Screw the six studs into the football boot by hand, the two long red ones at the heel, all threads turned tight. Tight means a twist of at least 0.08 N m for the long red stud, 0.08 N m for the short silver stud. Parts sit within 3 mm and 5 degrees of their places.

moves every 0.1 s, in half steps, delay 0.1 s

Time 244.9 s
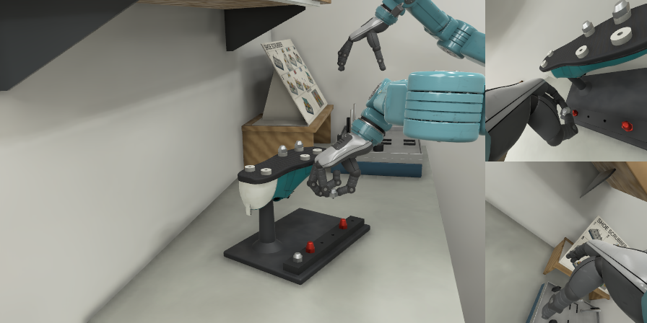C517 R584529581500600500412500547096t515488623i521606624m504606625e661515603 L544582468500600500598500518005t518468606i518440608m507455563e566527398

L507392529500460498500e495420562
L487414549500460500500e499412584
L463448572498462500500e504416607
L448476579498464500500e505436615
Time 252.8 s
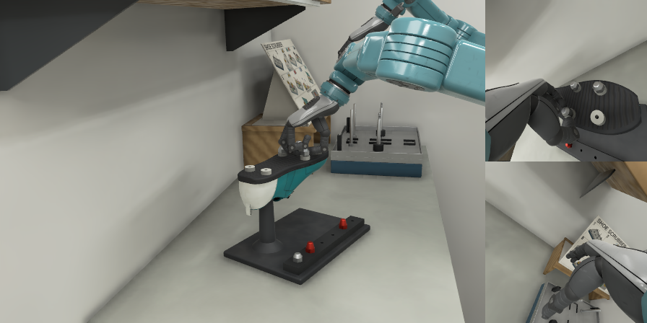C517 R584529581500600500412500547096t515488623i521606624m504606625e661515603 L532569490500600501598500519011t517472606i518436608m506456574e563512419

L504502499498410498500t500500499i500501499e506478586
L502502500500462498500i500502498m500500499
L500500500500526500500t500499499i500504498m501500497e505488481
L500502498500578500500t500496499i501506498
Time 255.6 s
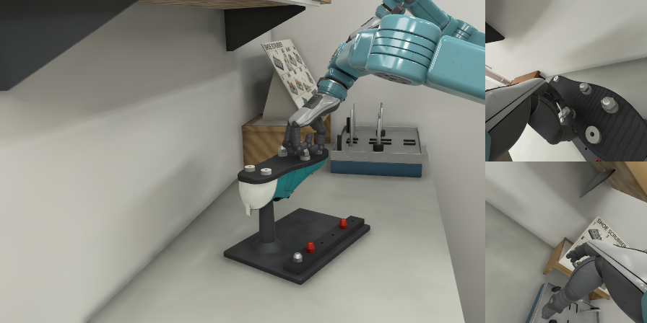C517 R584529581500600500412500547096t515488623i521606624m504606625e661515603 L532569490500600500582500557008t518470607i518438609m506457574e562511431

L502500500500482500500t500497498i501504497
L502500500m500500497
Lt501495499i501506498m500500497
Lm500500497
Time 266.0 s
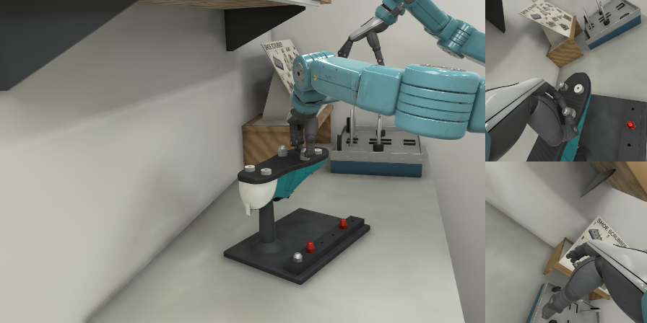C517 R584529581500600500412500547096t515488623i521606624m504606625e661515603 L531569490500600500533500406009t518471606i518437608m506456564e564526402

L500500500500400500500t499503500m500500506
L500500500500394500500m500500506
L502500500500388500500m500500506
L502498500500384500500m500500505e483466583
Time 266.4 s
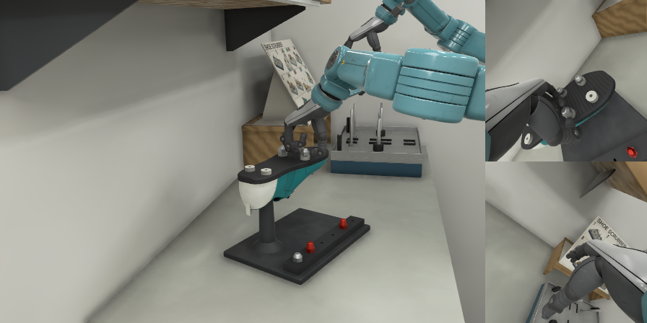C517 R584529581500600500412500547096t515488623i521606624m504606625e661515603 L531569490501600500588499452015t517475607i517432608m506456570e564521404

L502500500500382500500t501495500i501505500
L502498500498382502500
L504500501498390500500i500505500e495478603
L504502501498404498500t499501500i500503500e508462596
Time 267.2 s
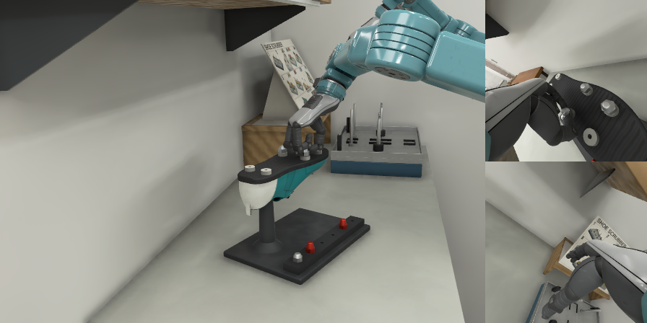C517 R584529581500600500412500547096t515488623i521606624m504606625e661515603 L532569490500600500585500552007t517469606i518438607m507456572e563509433

L498500500500612500500t501495499i501505499m500500497
L496500501500616500500t500495498m500500497
L496500501502616500500t500495498i501505498m500500497
L498500502502612500500t500495498m500500497e516534422
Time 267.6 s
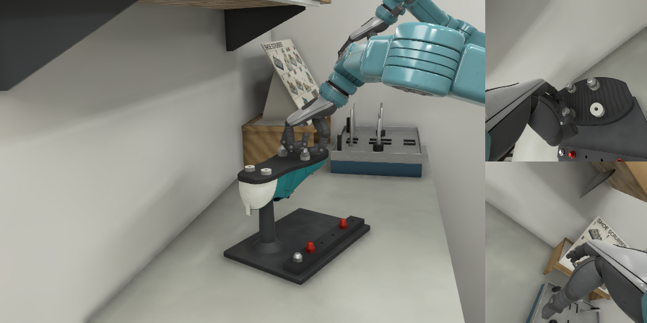C517 R584529581500600500412500547096t515488623i521606624m504606625e661515603 L532569490500600499597500476005t518468606i518439608m507456568e563514414

L498500502500606500500m500500497
L496500503500600500500i501506498m500500497
L496500503500596500500i501505498
L498500502502594500500t500498499i500502499m500500499
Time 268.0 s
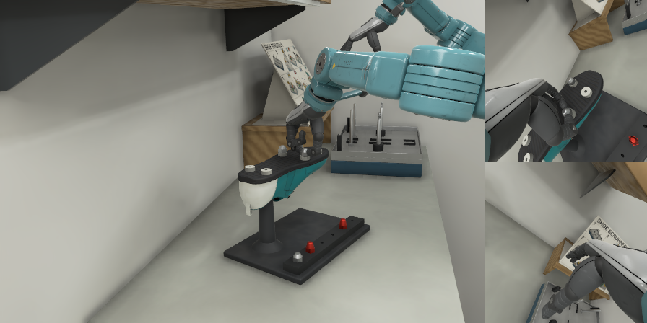C517 R584529581500600500412500547096t515488623i521606624m504606625e661515603 L531569490500600499555499416005t518468606i519440608m507456565e566520401

L498502502502592500500t500500499i500499500m500500502e486524521
L498502502500548500500t500501500
L498500500500476500500t499502500i500498499
L502500500498426500500t499503500i500497500
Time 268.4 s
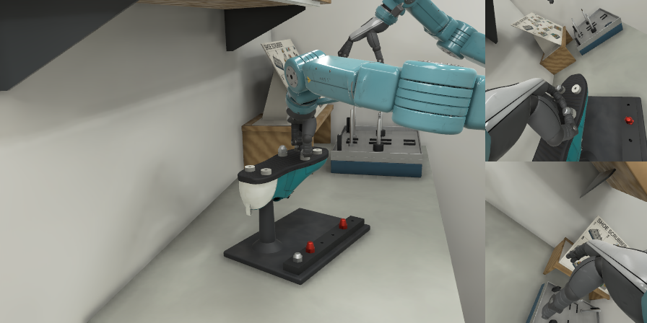C517 R584529581500600500412500547096t515488623i521606624m504606625e661515603 L531569491500600500514500401007t518469606i519438608m507456566e564525403

L502500498500410500500t499504500i499496500
L502500500500406500500t499505500i499495500m500500503e505464507
L502502500500400498500t500503500m500500505e495474527
L502500500500396500500m500500506
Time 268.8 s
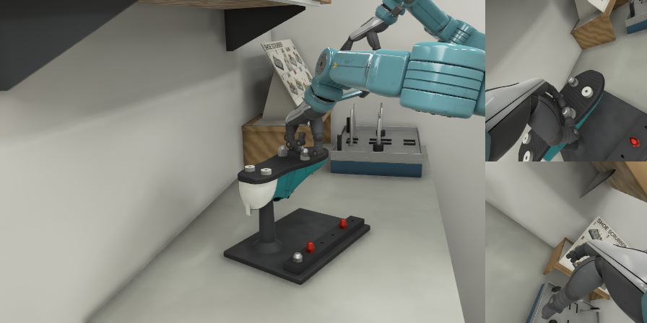C517 R584529581500600500412500547096t515488623i521606624m504606625e661515603 L531569490500600499570499429014t517474606i518434608m507457568e566519401

L500500500500390500500
L500498500500384502500t500498500i500501500m500500503
L502498500500382502500t500495500i500505500
L502500500500384500500e489484606
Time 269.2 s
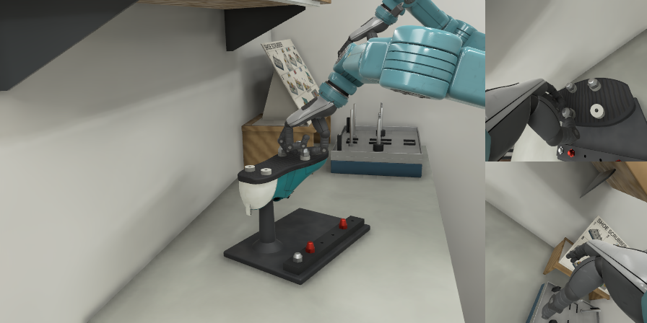C517 R584529581500600500412500547096t515488623i521606624m504606625e661515603 L532569490500600500600500500014t517474606i518433607m507457573e563515414

L504500499500394498500i500505500
L504502501498412498500t500502500i500500499e505480582
L502502502498468500500t500500499i500501499m500500499
L500498500500532502500t501497498i501504498m500500497e506484477
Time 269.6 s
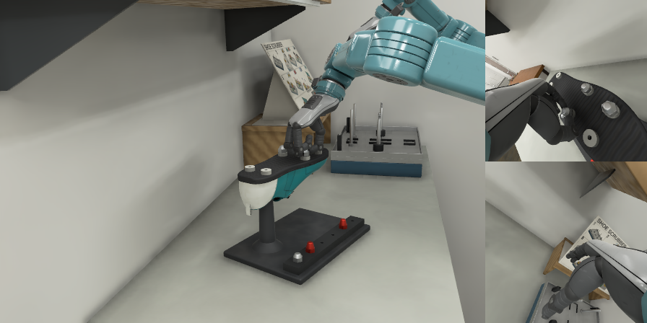C517 R584529581500600500412500547096t515488623i521606624m504606625e661515603 L532569490500600500578500562009t517471606i518437607m507457574e562512433

L497500496500582500500t501495498i501505498
L498500498500606498500t501495499i501505499m500500497
L496500501500614500500t500495499i500505499m500500497
L496500501502616500500m500500497
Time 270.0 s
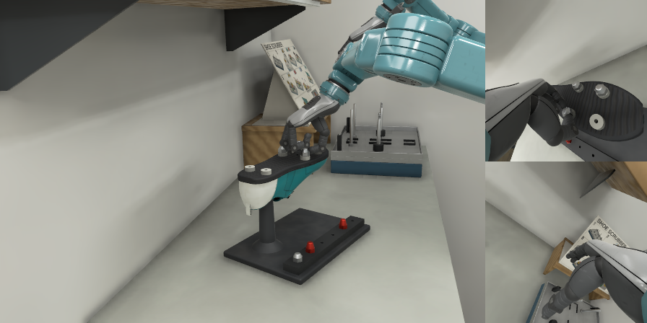C517 R584529581500600500412500547096t515488623i521606624m504606625e661515603 L532569490501600499600500509006t518469605i518439607m507457570e563511422

L498502500502614500500m500500497
L498502500500610500500i501505498m500500497e515532430
L496502503500604500500m500500497
L496502503502598500500
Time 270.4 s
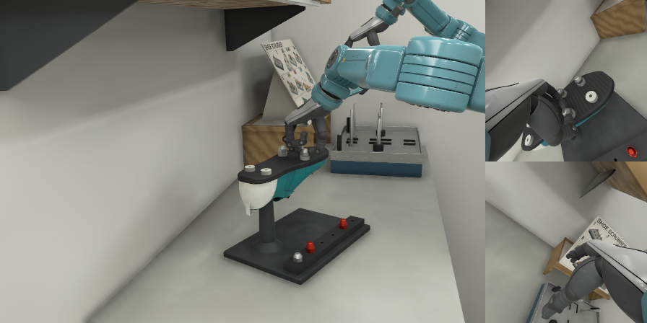C517 R584529581500600500412500547096t515488623i521606624m504606625e661515603 L532569490500600499576499435005t517468606i518439607m507456567e565518404

L496502503502596500500t501497498i501504498
L496502503502594500500t500499500i500501500m500500501
L498502502502580500500t500501500i500499500
L498502502502518498500t499502500e496500509
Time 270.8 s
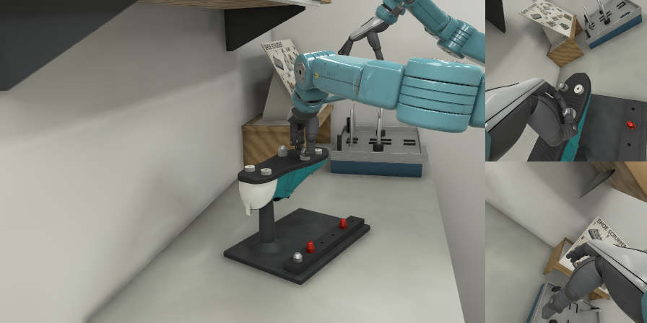C517 R584529581500600500412500547096t515488623i521606624m504606625e661515603 L531568491499600500519500402006t518468606i518439608m507457566e565524402

L498502500500450498500t499503501i500498500
L502500498500412500500t499503501i499497500
L502500498500406500500t499505500i499494500m500500502
L500500500500404500500t499503499m500500505
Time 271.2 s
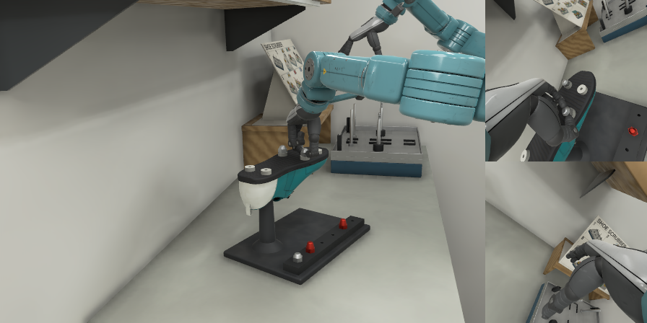C517 R584529581500600500412500547096t515488623i521606624m504606625e661515603 L531569490500600499550500413010t517472607i518436608m507457566e566522401

L500500500500398500500t500502499m500500506e490482534
L502500500502392500500m500500505
L502500500502386500500
L500498500500384500500t501496500i501504500m500500502e484470599
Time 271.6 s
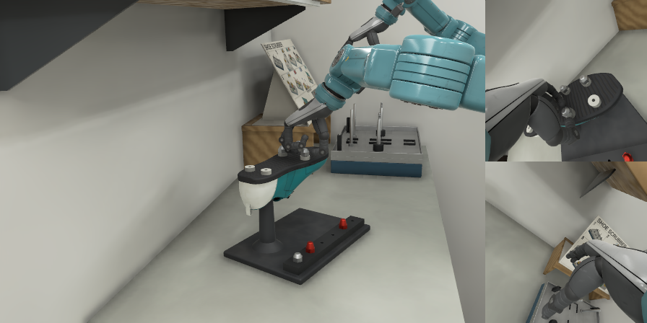C517 R584529581500600500412500547096t515488623i521606624m504606625e661515603 L532569490501600500595499469015t517475606i517432608m507457573e564517407

L502498500498382500500t501495500i501505500
L504500501498388500500
L504502501498402500500t500499500i500505500e500486596
L502502502498426500500t500501500i500501500e508478574
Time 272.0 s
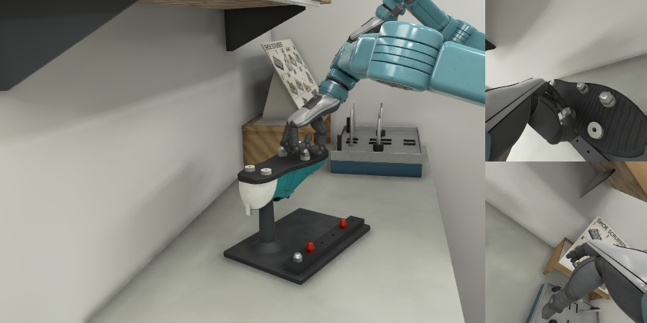C517 R584529581500600500412500547096t515488623i521606624m504606625e661515603 L532569490500600500588500547009t518471606i518437608m507457574e562513427

L502498500500460500500t500498499i500503499m500500498
L502500500t500495498i501505498m500500497
Li501505498m500500497
Lt500495499i501505498m500500497
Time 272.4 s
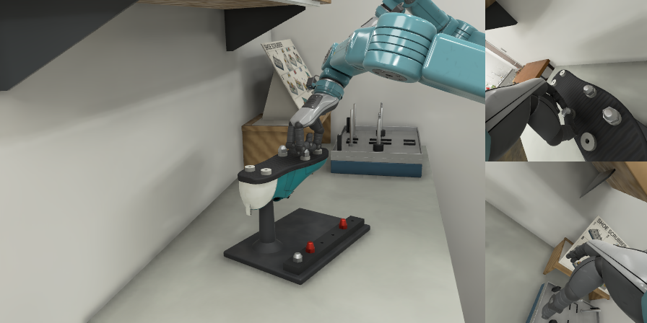C517 R584529581500600500412500547096t515488623i521606624m504606625e661515603 L532569490500600500573500568006t518469606i518440607m507457572e563510436

L500500500498502500500i501505498m500500497
L500502500500528500500m500500497
L498502498500562500500m500500497
L498502498500592500500m500500497e503498418
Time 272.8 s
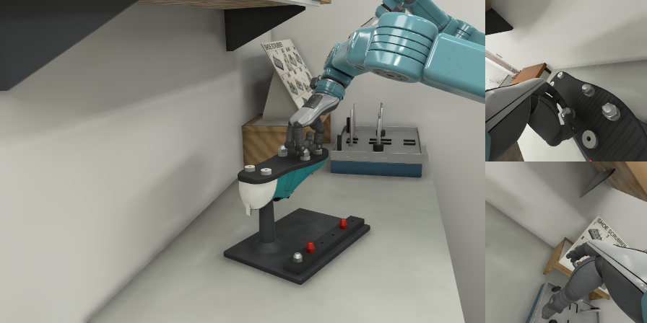C517 R584529581500600500412500547096t515488623i521606624m504606625e661515603 L532569490500600500582500558005t517468606i518439608m507457568e563510435

L496502499500608500500
L496502501500616500500m500500497
L496502501500618500500e513530398
L496502501500614500500
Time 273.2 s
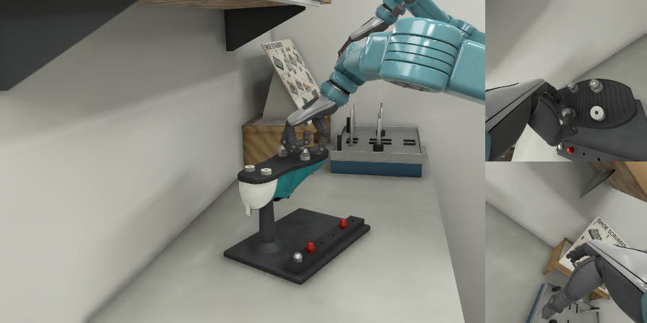C517 R584529581500600500412500547096t515488623i521606624m504606625e661515603 L532569490500600500599500485005t517468606i518439608m507457565e563512416

L496502501500608500500t501495498m500499499
L496502503502602500500
L496502503502598500500e505528473
L498502502502596500500t500497498i500504498
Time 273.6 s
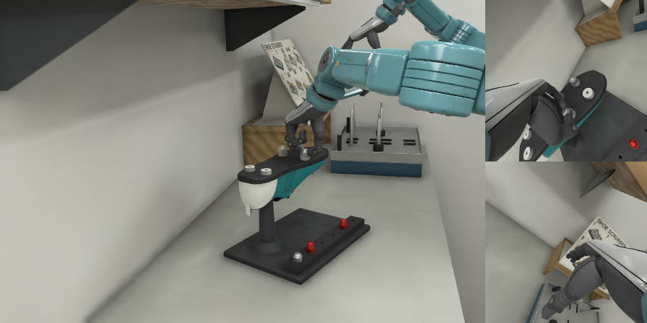C517 R584529581500600500412500547096t515488623i521606624m504606625e661515603 L531569490501600499562499422005t518468606i518439608m507456563e566519402

L497502505502598500500t500499499i500502499e485548515
L499502504502598500500t500501500i500499500
L498502502502546500500i500498500
L498502500500470500500t499503500i500498500
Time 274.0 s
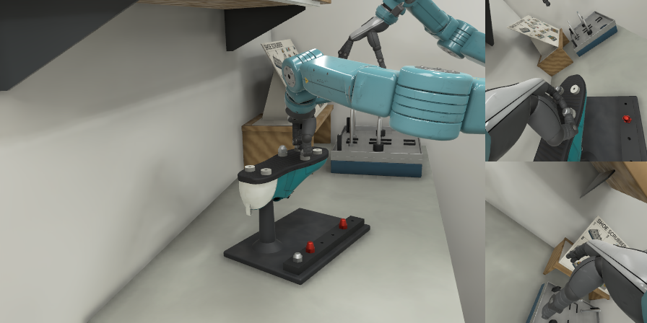C517 R584529581500600500412500547096t515488623i521606624m504606625e661515603 L531569491500600500501500400006t518469606i518439608m507456563e563527404

L500500498500420500500t499503501i500497500
L502500498500404502500t499506500i500495500m500501502
L502500500500402500500t499504500i499495500m500501506
L502500500502398500500m500501507
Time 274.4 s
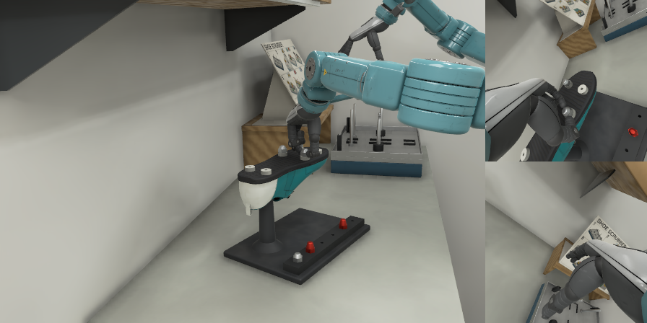C517 R584529581500600500412500547096t515488623i521606624m504606625e661515603 L531569490500600499552499415013t517473607i518434608m507456564e565524401

L500500500502396500500m500500506
L500498498500390500500m499500505
L500498500500386500500t500499500i500501500m499500504
L502498502500382502500t501495500i501505500e484472597
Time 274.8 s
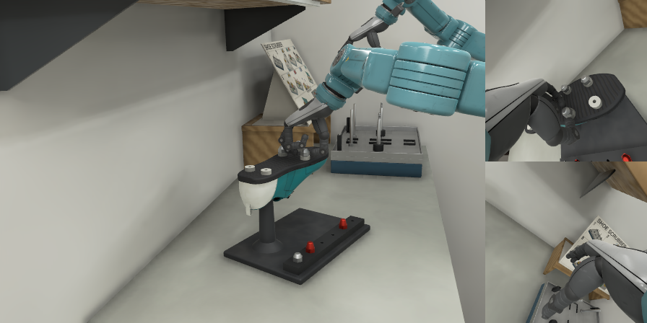C517 R584529581500600500412500547096t515488623i521606624m504606625e661515603 L531569490501600500597499474015t517475606i517432608m506457572e563519408

L502500500498382500500
L504500499498390500500i501505500e495480605
L504502501498404498500t500501500i500502500e509464590
L502500502500456500500t500500499i500502499m500499500e513462546
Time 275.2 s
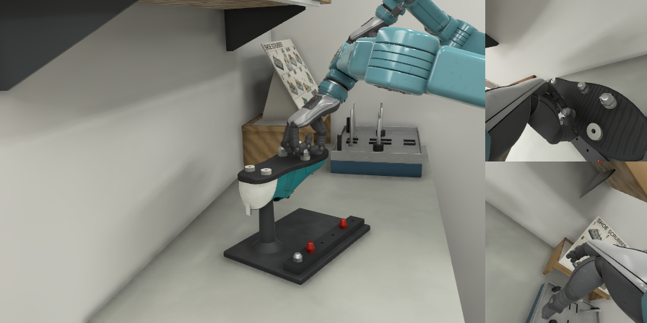C517 R584529581500600500412500547096t515488623i521606624m504606625e661515603 L532569490500600500586500551008t518470606i518437608m506457574e561515428

L500498500500522500500t500497498i500504498m500500497
L500502498500576500500t500501500i500501500m500500499
L496502499500604500500t500496501i500500501m500500501
L496500501500616500500t500499500i500501500
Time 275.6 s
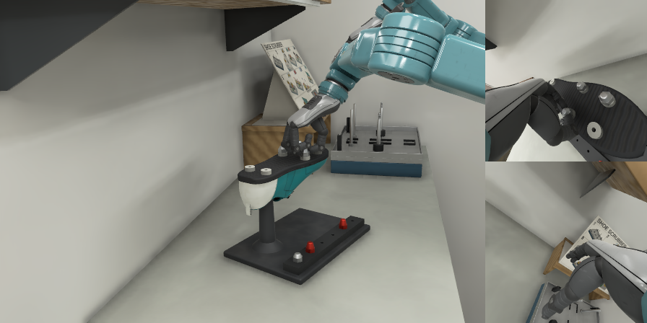C517 R584529581500600500412500547096t515488623i521606624m504606625e661515603 L532569490500600500595500531007t518470606i518438607m506457572e563510428

L498500500500616500500t500496499i500503499m500499499
L498500500502614500500t500495497i501506497m500500497e516532410
L496500501502610500500
L496500501502604500500t500494498i501506497m500500497
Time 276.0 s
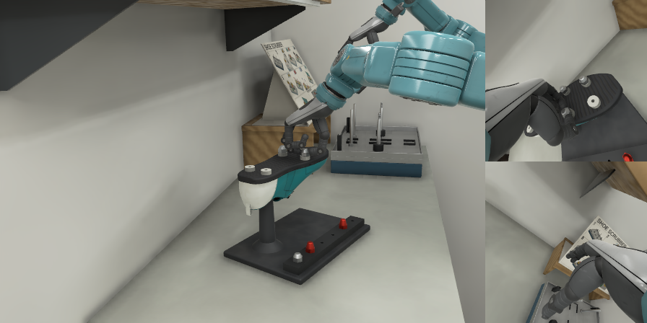C517 R584529581500600500412500547096t515488623i521606624m504606625e661515603 L532569490500600499587499451007t518469606i518438608m506457571e564516408

L496500501502598500500m500500497
L496500501502596500500t500496498i501505498
L496500503502596498500t500499499i501502499m500500501
L496500503502584498500t500501500i500499500m500500502
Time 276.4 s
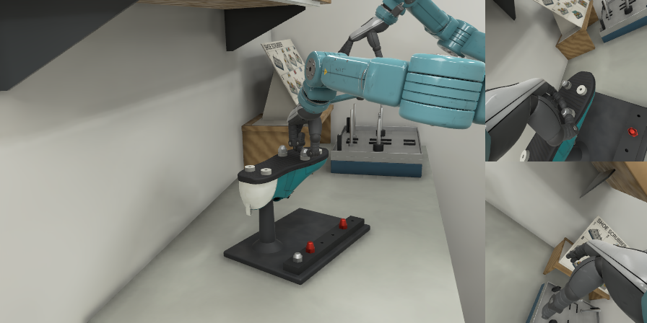C517 R584529581500600500412500547096t515488623i521606624m504606625e661515603 L531569491500600500535500406006t519469606i518438608m506457568e565523401

L496500503502520500500t499502500e496498509
L498500500500450500500t499503501i500498500
L500498498500412498500t499503501i500497500
L502500498500404498500t499504501i499496500
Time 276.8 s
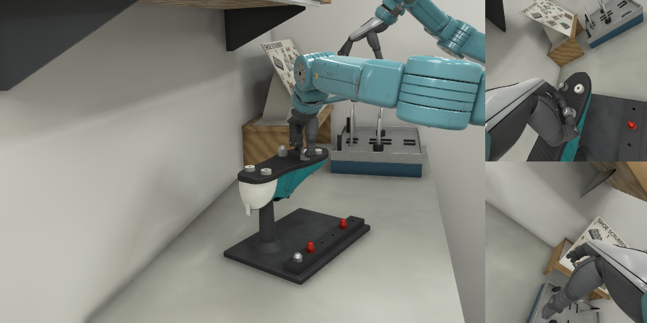C517 R584529581500600500412500547096t515488623i521606624m504606625e661515603 L531569490500600499534499406010t519472607i518437608m506457570e565523402

L502500500500402500500t499502499i499496500m500500502
L502500500500398500500t499501499m500500503e490482534
L500500500500392502500m500500503
L500500500500388502500
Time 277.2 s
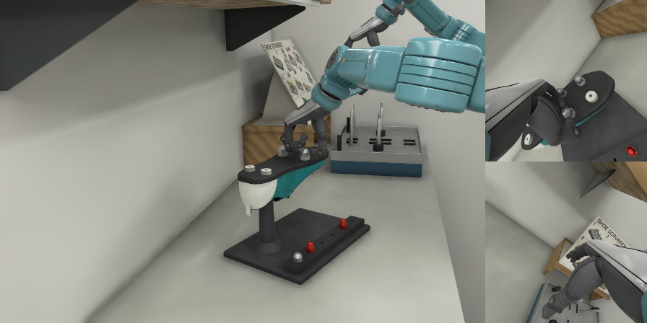C517 R584529581500600500412500547096t515488623i521606624m504606625e661515603 L532569490501600499587499451014t518474606i517432608m506457572e565518404

L500500500500384500500t500495500i501505500m500500501e484474597
L502500500500382500500
L504500499500388500500i500505500e494482607
L504500501500402500500t500499500i500504500e503476593
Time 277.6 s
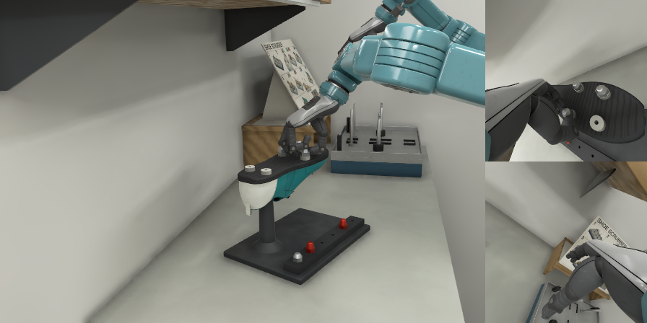C517 R584529581500600500412500547096t515488623i521606624m504606625e661515603 L532569490500600500595500530009t517471606i518436608m506457574e562514422

L502500502498436500500t500501499i500501499e513466567
L500500500498496500500t500499499i500503498m500500498e513468514
L498500498500550498500t501498498i501503497m500500497e506484458
L498500498502586498500t500499499i500501499m500500497
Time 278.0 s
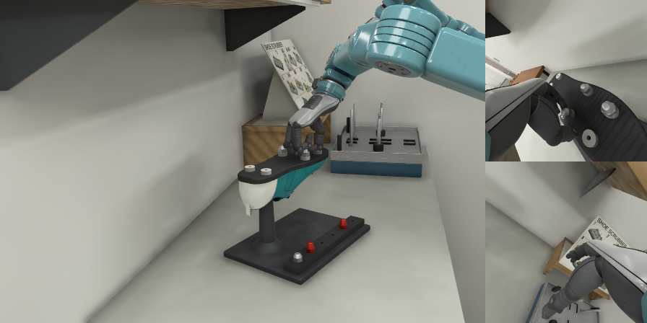C517 R584530581500600500412500547096t515488623i521606624m504606625e661515603 L532569490500600500584500555008t517470606i518438607m506457573e564508434

L498500498500600500500t500498500i500502500m500500497
L498500500500606500500t500498500i500503500m500500497
L498500500500602500500m500500497
L498500500502588500500t500497499i501503499m500500497
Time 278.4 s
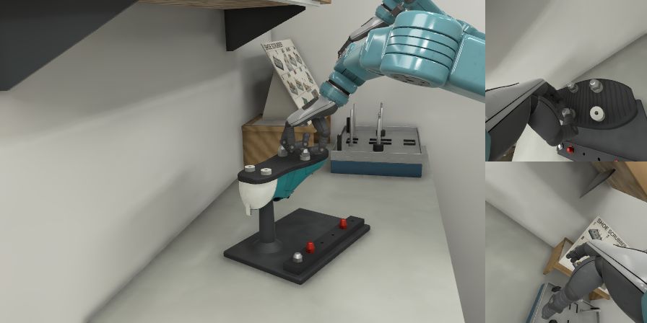C517 R584529581500600500412500547096t515488623i521606624m504606625e661515603 L532569490500600499599500488006t518469606i518439607m506457569e564510417

L498500500502556500500t500499499i501502499m500500499
L498502500502500500500t499500500i500501500m500500501
L500502500500448500500t499501500i499499500m500500502e495478540
L500502500500414500500t499502500i499498500
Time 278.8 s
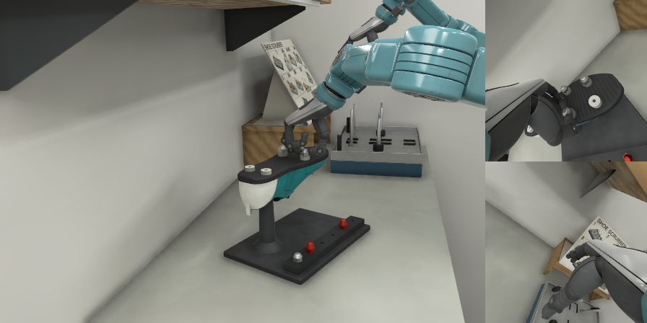C517 R584529581500600500412500547096t515488623i521606624m504606625e661515603 L531569490500600500594500466005t518469606i518439607m506457568e565515408

L502500500500398500500t500503501i499497500
L502500502500392500500t501504501i500497500e492480597
L502500502500398500500t501499500i500501500m500500506
L502500502498412500500t500496498i500503499m500500505
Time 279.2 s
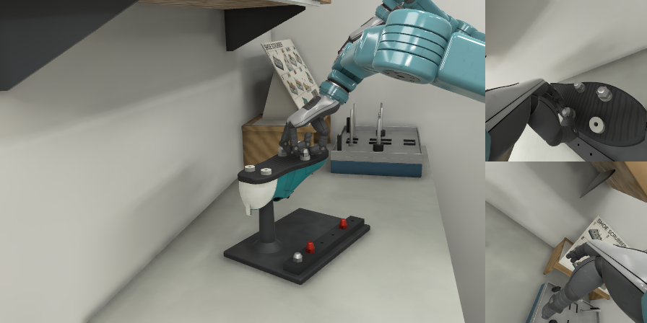C517 R584529581500600500412500547096t515488623i521606624m504606625e661515603 L532569490500600501594499535011t518472607i518436607m506457569e563509424

L502500502498436500500t500493498i501506499m500499500
L500500502498466500500t500499500i500500501m500499501
L500500500i500500501
L500500500500500500500t500499500i500502499m500500502
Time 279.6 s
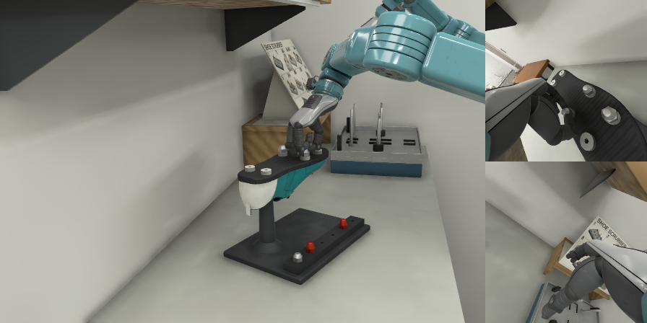C517 R584529581500600500412500547096t515488623i521606624m504606625e661515603 L532569490500600500573500568006t517469606i518438608m506456572e563510436

Lt501496498i501504497m500500497
L500500500500502500500t501494498i501506497
L500500498500526500500t501491496i502509495e502492477
L498500498500556500500t501488495i502512494m500500497
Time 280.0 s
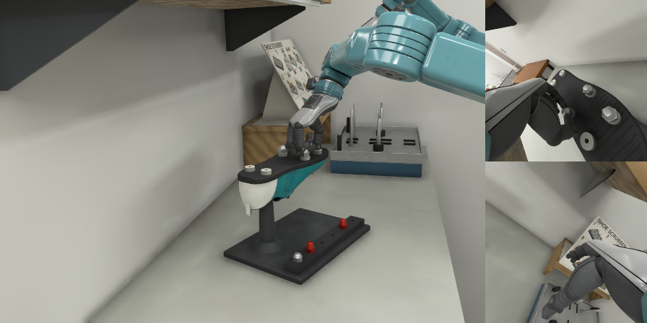C517 R584529581500600500412500547096t515488623i521606624m504606625e661515603 L532569490500600500575500566005t518468606i518439607m506456570e563510437

L498500498500576500500t501488494m500500497
L498500498500580500500t501486494i502514493m500500497e504500426
L498500498500580500500m500500497
L498502498500580500500m500500497
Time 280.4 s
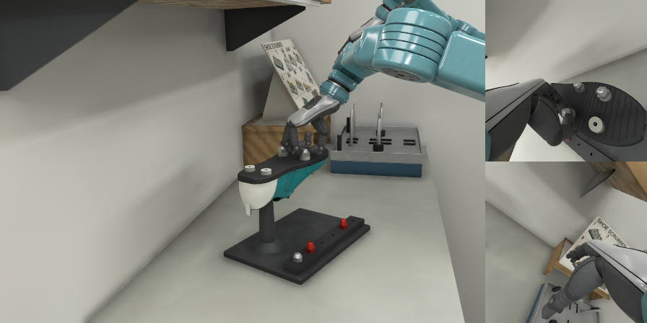C517 R584530581500600500412500547096t515488623i521606624m504606625e661515603 L532569490500600500598500520005t518468606i518439608m506456567e563509425

L498502498500574500500t501487494i503513493m500500497
L498502498500566500500t500488494i502512493m500499498
L498502498500558500500i502511493m500499498
L498502500502552500500t500489495i502511494e509512462
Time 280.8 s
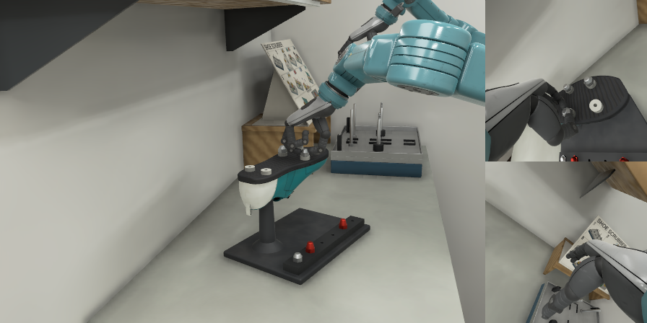C517 R584529581500600500412500547096t515488623i521606624m504606625e661515603 L532569490500600500595500470005t519468606i518440608m506456564e564513411

L496502499502546500500i502510494
L496502499500540500500t500490495
L498502500500534500500
L498502500500528498500
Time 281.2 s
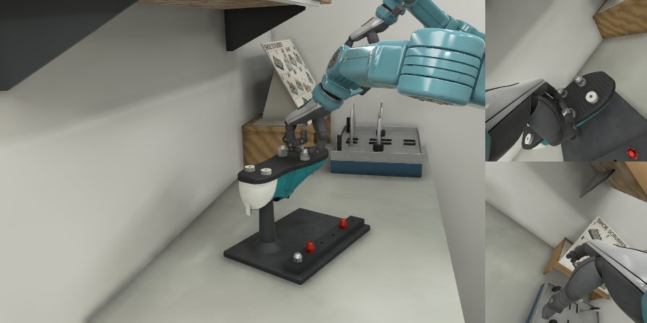C517 R584529581500600500412500547096t515488623i521606624m504606625e661515603 L531569490500600500581500441005t519468606i518440608m506455563e566516404

L498502498500516498500
L498502498500506500500
hold
hold
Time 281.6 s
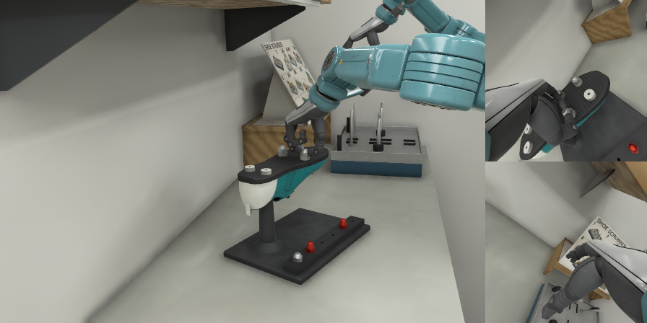C517 R584529581500600500412500547096t515488623i521606624m504606625e661515603 L531569490500600500574500433005t519468606i518440608m506455563e566517402

Lt499494497i501506497
Lt500499500i500501500
Lt500501500i500499500
Lt500502500i500498500
Lt500503500i500498500
Lt500503500i500497500
Lt499506500i499494500m500501503
Lt498504500m500501507
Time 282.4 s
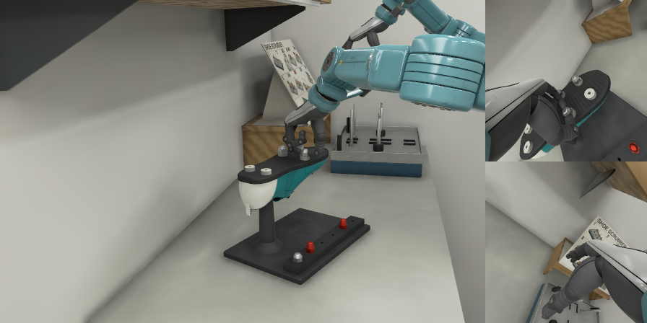C517 R584529581500600500412500547096t515488623i521606624m504606625e661515603 L531569490500600500574500433010t519471606i518437608m506455563e566517402

Lm500501509
Lt499500500
Lm500500505
hold
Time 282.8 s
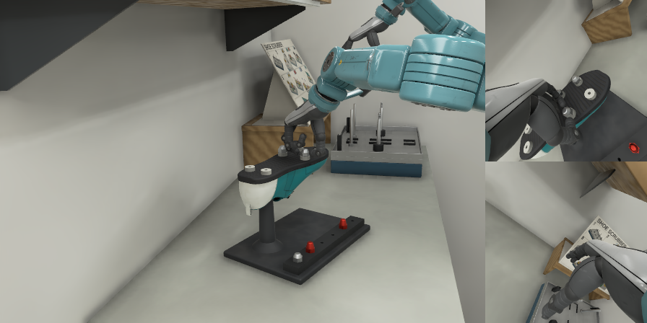C517 R584529581500600500412500547096t515488623i521606624m504606625e661515603 L531569490500600500575500433015t517475606i517432608m506457571e566517402

hold
L500500500500470500500t500499500i500501499
L502500500500440500500
L502498502500426500500e492470546
